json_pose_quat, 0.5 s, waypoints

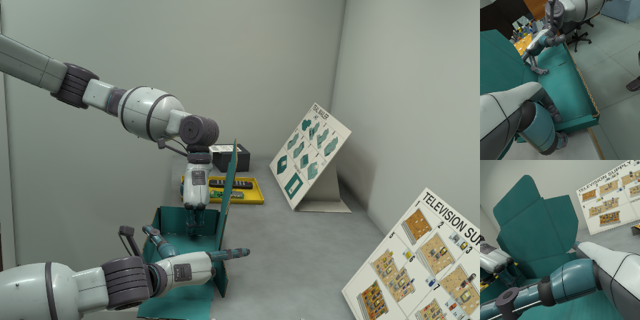R 661 -113 845, 21 84 -51, 98 -17 13, 119, tips 110 -32 111, 42 182 114, 6 59 144. L 689 87 851, 0 25 -97, 1 97 25, 10, tips 20 -38 153, 23 -81 153, 9 -56 87. Base. Camera 460 -1101 1439, 27 91 -31, 96 -26 8
{"right": {"position": [0.661, -0.113, 0.845], "rotation": [0.276, -0.643, -0.582, -0.414], "gripper": 0.119, "thumb": [0.110, -0.032, 0.111], "index": [0.042, 0.182, 0.114], "middle": [0.006, 0.059, 0.144]}, "left": {"position": [0.689, 0.087, 0.851], "rotation": [0.001, 0.006, 0.992, 0.128], "gripper": 0.010, "thumb": [0.020, -0.038, 0.153], "index": [0.023, -0.081, 0.153], "middle": [0.009, -0.056, 0.087]}, "base": [0.000, 0.000, 0.000]}

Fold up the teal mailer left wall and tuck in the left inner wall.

{"right": {"position": [0.659, -0.112, 0.826], "rotation": [0.275, -0.644, -0.589, -0.403], "thumb": [0.111, -0.033, 0.111], "index": [0.045, 0.184, 0.110], "middle": [0.008, 0.065, 0.150]}, "left": {"position": [0.690, 0.091, 0.849], "rotation": [-0.002, 0.003, 0.992, 0.128], "gripper": 0.000, "thumb": [0.026, -0.074, 0.139], "index": [0.027, -0.059, 0.147], "middle": [0.009, -0.058, 0.083]}, "base": [0.000, 0.000, -0.001]}
